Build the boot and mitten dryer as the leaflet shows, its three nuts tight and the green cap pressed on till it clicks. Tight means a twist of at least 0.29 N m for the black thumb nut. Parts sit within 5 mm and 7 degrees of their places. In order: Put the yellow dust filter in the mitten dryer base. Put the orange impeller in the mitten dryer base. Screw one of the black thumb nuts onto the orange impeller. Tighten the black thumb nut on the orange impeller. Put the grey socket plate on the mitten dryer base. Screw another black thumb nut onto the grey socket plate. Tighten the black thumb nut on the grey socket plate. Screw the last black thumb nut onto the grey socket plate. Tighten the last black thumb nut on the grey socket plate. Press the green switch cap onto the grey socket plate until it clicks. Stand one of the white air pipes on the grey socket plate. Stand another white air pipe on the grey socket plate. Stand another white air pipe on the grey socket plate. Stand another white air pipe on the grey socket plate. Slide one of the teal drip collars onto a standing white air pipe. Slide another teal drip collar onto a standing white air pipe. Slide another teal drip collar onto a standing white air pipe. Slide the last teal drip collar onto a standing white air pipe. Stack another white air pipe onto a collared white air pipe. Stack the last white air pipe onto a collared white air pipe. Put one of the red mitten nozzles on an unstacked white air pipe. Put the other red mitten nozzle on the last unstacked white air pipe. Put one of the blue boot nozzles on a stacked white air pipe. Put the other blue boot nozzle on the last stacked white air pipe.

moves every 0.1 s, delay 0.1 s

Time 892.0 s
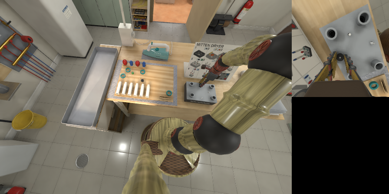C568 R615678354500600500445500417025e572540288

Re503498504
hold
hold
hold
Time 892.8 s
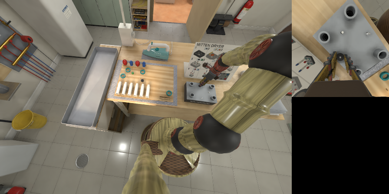C568 R615678354500600500422500438025e572540287

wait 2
R500501498
R500500498500502500516
R500499498
hold
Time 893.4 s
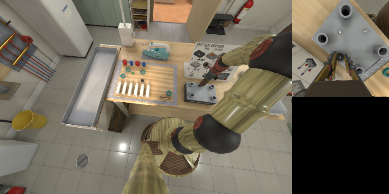C568 R615678353500600500420500440026e572539287

hold
hold
R499499499
hold
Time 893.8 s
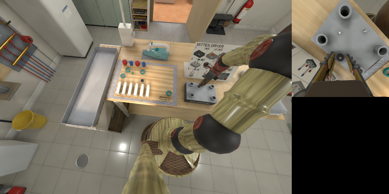C568 R615678353500600500419500441041e571539287

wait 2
R499489499
R497480499
R491474501501498500500
R481478502501495500500
R471484504500489500500
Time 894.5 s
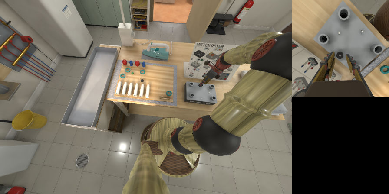C568 R613671353500600501420501439041e567536283

R465489505499484500500
R465493505499481500500
R468495504500480500500
R471497502500479501500
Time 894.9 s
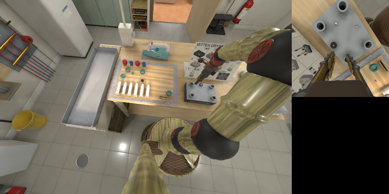C568 R600667356501600500436501423041e562534281

R472498502500479501500
R472498504500479501500
R472499504500480501500
R472500503500480501500
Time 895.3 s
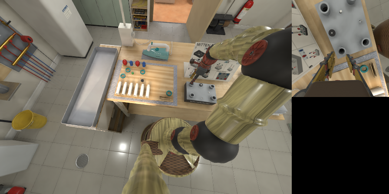C568 R589667357501600500461500408041e558533280

R472500503501480500500
R472499503501479500500
R472499503500479501500
R472499503500479501500
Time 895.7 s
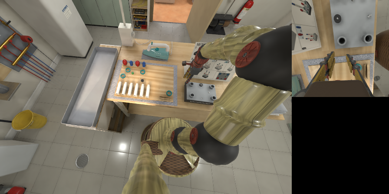C568 R579668359501600501485501401041e555533279

R473500504500480501500
R473500504500480500500
R473501503500480501500
R472500503500480501500
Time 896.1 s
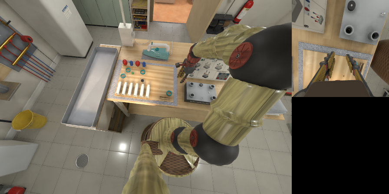C568 R568668361501600500514500401041e552533280

R473500503500480501500
R473500503500479500500
R473500503500479501500
R472500503501479501500
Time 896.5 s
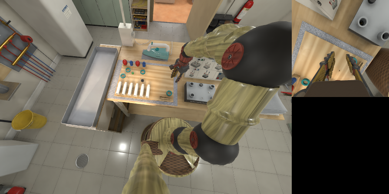C568 R555669363501600500545499411041e548533282

R473500503501480501500
R473500503500480500500
R473500504500480500500
R473500504500479501500
